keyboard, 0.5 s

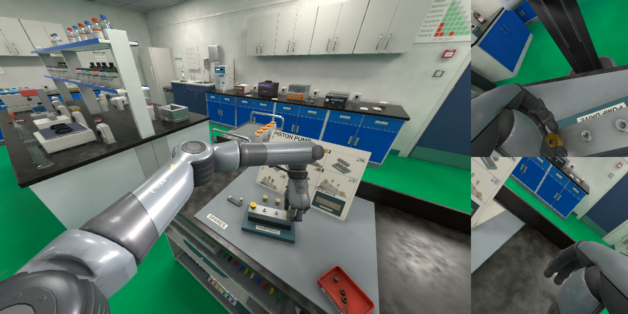R 555 362 147, -1 100 0, 59 0 80, 56, tips 17 11 124, 27 83 125, 6 83 124, -16 83 121. L 198 473 385, 0 99 11, -3 -11 99, 20, tips 21 -25 123, 25 -63 125, 6 -60 124, -14 -43 56. Base. Camera 583, 0 52 85, 100 0 0

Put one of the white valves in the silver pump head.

R> r1 s1 x1 L> r17 i1 q2 x4 thumb -3 -6 -1 index 0 3 -1 middle 0 -3 0 ring 0 2 9
